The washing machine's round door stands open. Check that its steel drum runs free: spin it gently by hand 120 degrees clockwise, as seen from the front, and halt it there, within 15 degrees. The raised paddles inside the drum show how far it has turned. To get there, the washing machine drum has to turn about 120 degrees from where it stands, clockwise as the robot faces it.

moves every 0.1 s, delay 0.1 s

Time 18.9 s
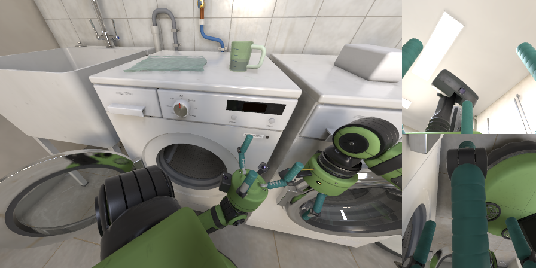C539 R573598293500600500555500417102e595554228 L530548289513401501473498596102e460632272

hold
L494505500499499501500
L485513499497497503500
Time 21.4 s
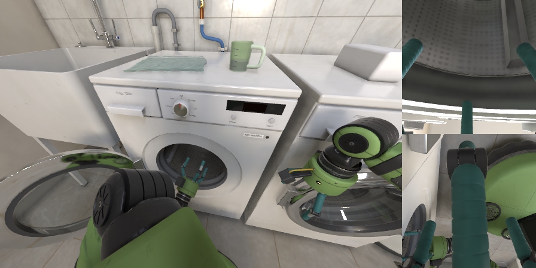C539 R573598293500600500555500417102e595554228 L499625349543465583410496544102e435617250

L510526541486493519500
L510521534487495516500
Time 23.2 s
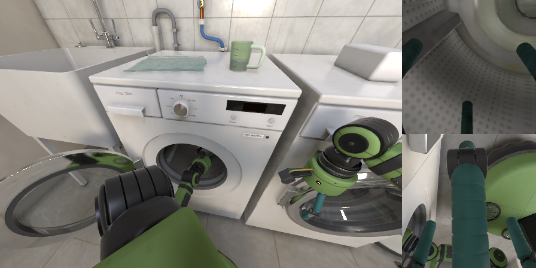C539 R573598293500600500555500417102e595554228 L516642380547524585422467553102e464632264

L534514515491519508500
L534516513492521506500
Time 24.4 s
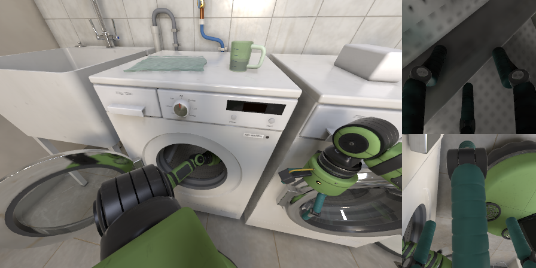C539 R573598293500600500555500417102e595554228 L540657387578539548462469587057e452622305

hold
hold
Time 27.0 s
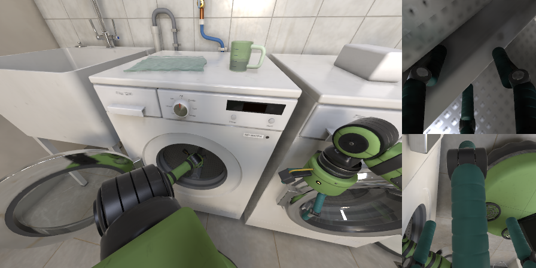C539 R573598293500600500555500417102e595554228 L494682397504578563522438575057e450621307

L462489507505500524500
L462487507505500524500
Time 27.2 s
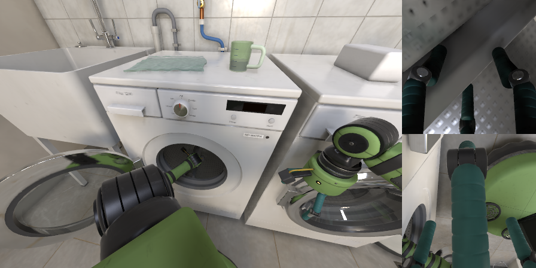C539 R573598293500600500555500417102e595554228 L488680398494576565531439573057e449621307

L463484507505500524500
L464482507505500524500
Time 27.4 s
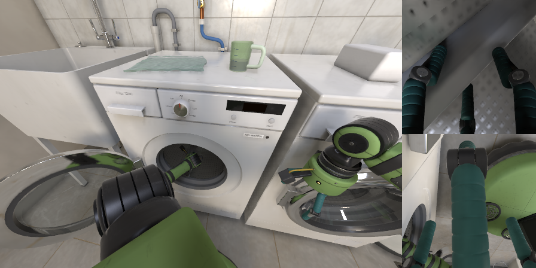C539 R573598293500600500555500417102e595554228 L482678399484572567538442572057e448620308

L465479507505500524500
L467477507504500524500
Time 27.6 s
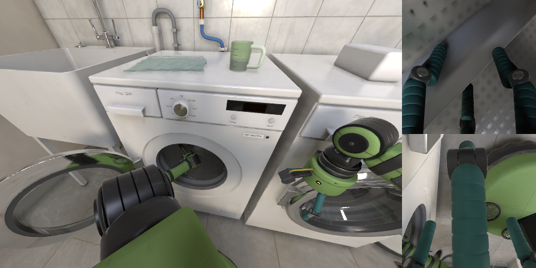C539 R573598293500600500555500417102e595554228 L476675400475568569546445570057e447619309

L469475506504500524500
L470473506504499524500
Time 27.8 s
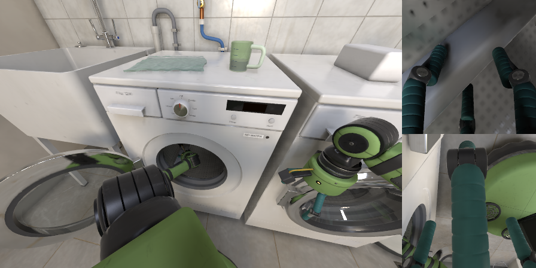C539 R573598293500600500555500417102e595554228 L471672401466562571553450569057e446618310

L473473505505500523500
L477475504504500521500
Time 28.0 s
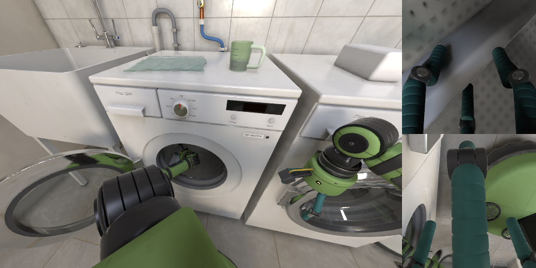C539 R573598293500600500555500417102e595554228 L466668402459555572559456568057e445616311

L482478504504500517500
L486481503503500514500
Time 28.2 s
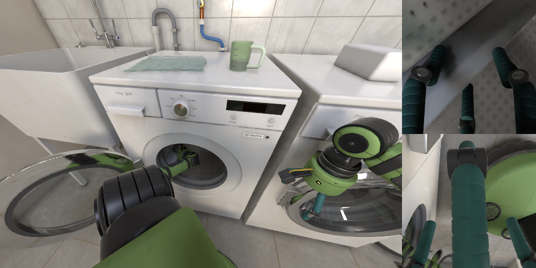C539 R573598293500600500555500417102e595554228 L463664403453548574564461566057e444615312

L490485502502500511500
L493489501501500508500
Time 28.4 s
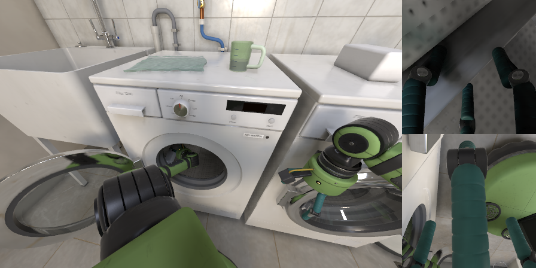C539 R573598293500600500555500417102e595554228 L461661403449543575567465566057e443614313

L496494501
hold
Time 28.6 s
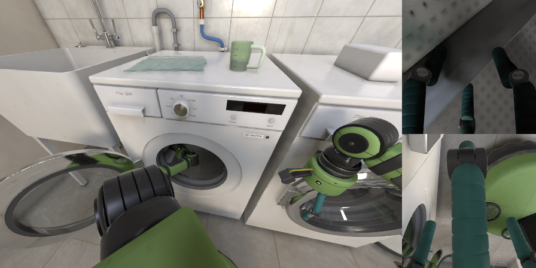C539 R573598293500600500555500417102e595554228 L459659404447540575568468566057e443614314

hold
L500500500
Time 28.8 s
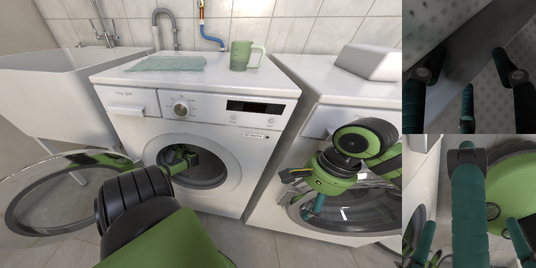C539 R573598293500600500555500417102e595554228 L459658404447540575568468566057e443613314

hold
hold
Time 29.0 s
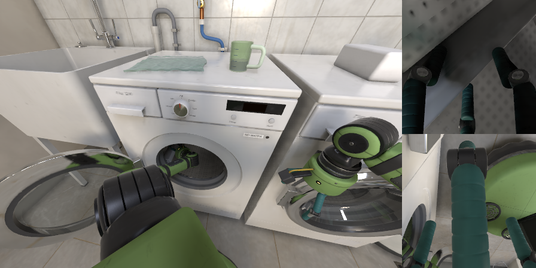C539 R573598293500600500555500417102e595554228 L459658404447540575568468566057e443613314

L503498497500500500540
L507495494500500500540
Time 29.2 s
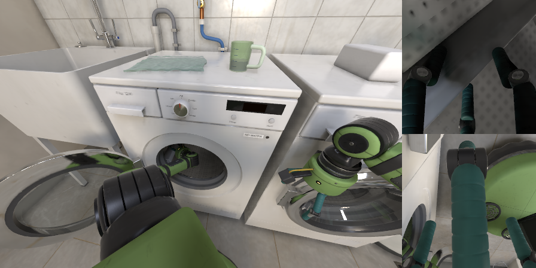C539 R573598293500600500555500417102e595554228 L459658404447540575568468566057e443613314

L514490486500501499540
L521486477499501498533
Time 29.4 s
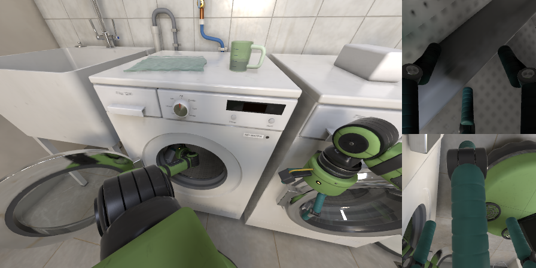C539 R573598293500600500555500417102e595554228 L460658403447540575568468565080e443613314

L528481464498502496500
L533478453498503495500
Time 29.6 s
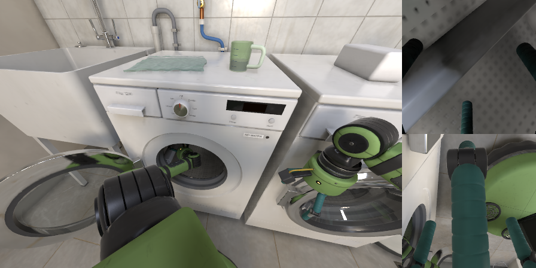C539 R573598293500600500555500417102e595554228 L464655399448541575569467565102e442614313

L534478443497504494500
L532481437497504494500
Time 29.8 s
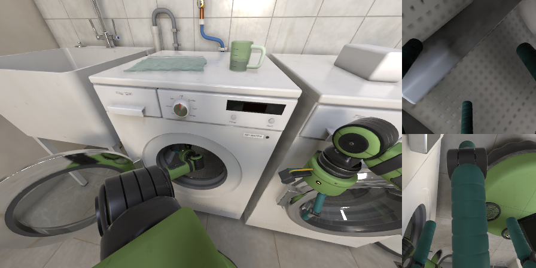C539 R573598293500600500555500417102e595554228 L469652392451544575569466564102e440614311

L527486433496504493500
L523492430495504492500
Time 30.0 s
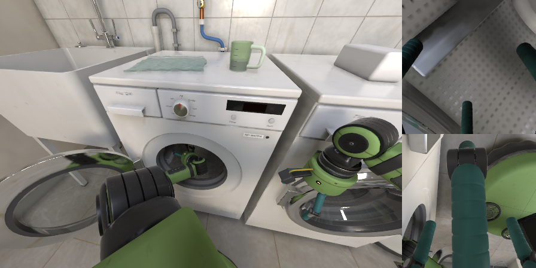C539 R573598293500600500555500417102e595554228 L474649382455547576569465563102e438615307

L517499428494503492500
L511506427493503492500
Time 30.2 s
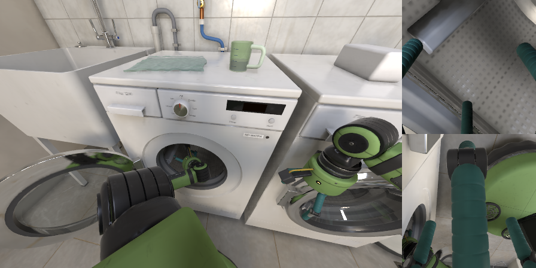C539 R573598293500600500555500417102e595554228 L477647371459551576569463562102e436616303

L505513427492502493500
L500519427491502493500e484503453
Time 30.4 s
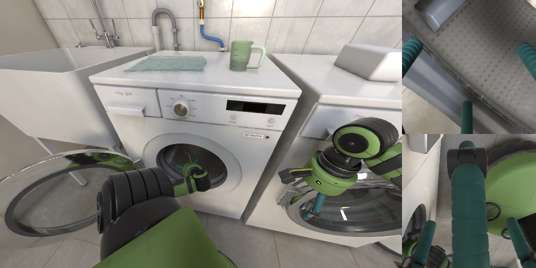C539 R573598293500600500555500417102e595554228 L479648359462555574569463562102e434617298

L496523427490501494500e487503441
L494524429490500495500e487500439
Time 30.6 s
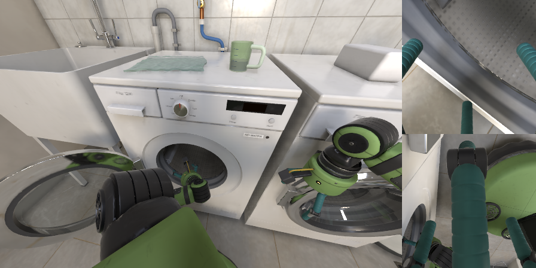C539 R573598293500600500555500417102e595554228 L479651348465560572568464563102e432618291

L494521439492500496500
L495515452494499497500
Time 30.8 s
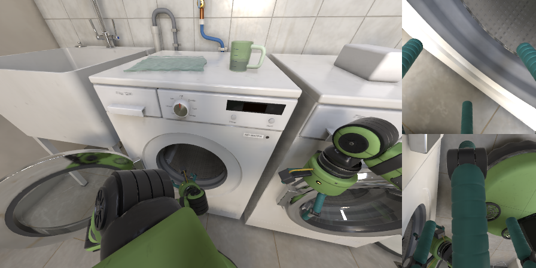C539 R573598293500600500555500417102e595554228 L478655336467565568567465565102e430618281

L497510470496500498500
hold
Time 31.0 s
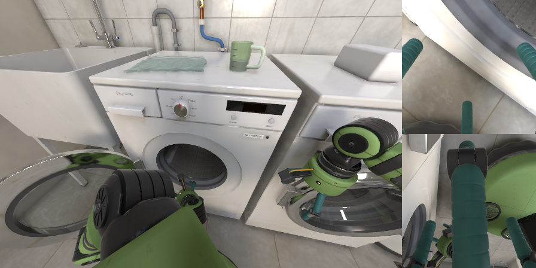C539 R573598293500600500555500417102e595554228 L477658329468568566567466566102e428617275

hold
hold
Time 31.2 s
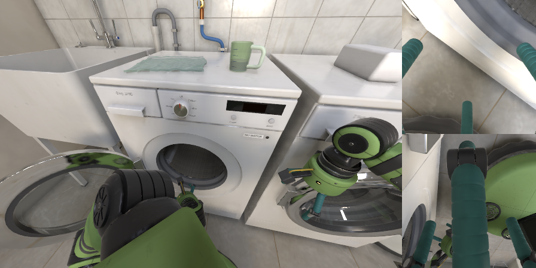C539 R573598293500600500555500417102e595554228 L477658327469569566566466567102e427617272

hold
hold
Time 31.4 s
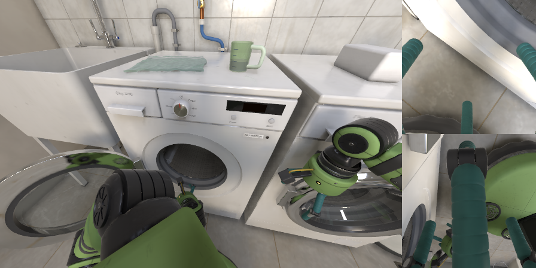C539 R573598293500600500555500417102e595554228 L477658326469569565566467567102e427617272

L500500500
hold
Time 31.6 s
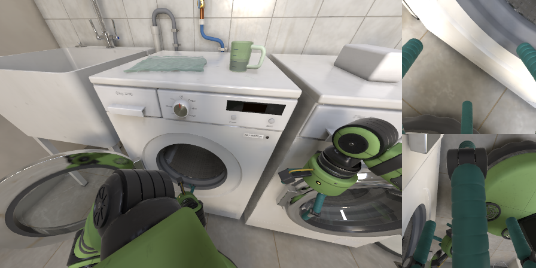C539 R573598293500600500555500417102e595554228 L477658326469569565566467567102e427617272

hold
hold
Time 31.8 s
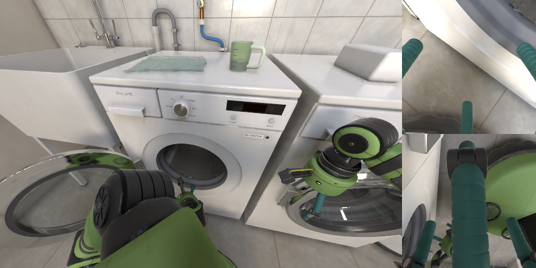C539 R573598293500600500555500417102e595554228 L477658326469569565566467567102e427617272

hold
hold
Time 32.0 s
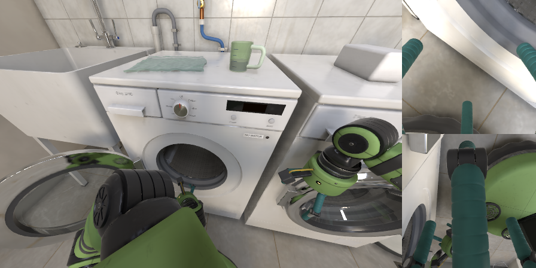C539 R573598293500600500555500417102e595554228 L477658326469569565566467567102e427617272

hold
hold
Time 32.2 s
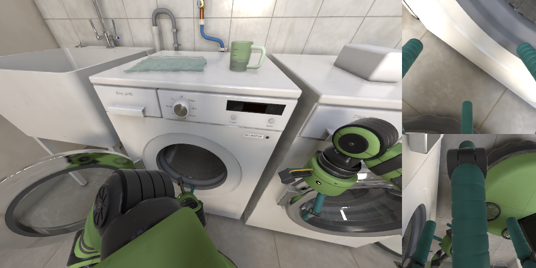C539 R573598293500600500555500417102e595554228 L477658326469569565566467567102e427617272

hold
hold
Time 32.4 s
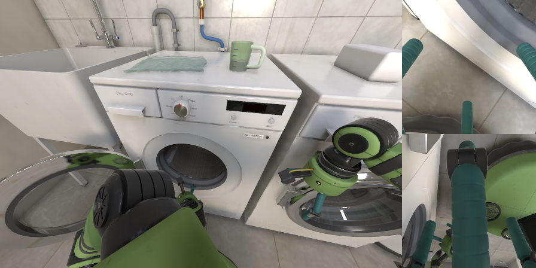C539 R573598293500600500555500417102e595554228 L477658326469569565566467567102e427617272

hold
hold
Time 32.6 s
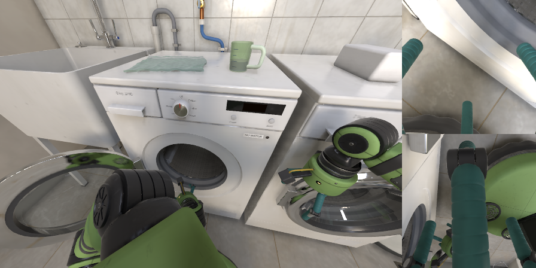C539 R573598293500600500555500417102e595554228 L477658326469569565566467567102e427617272

done
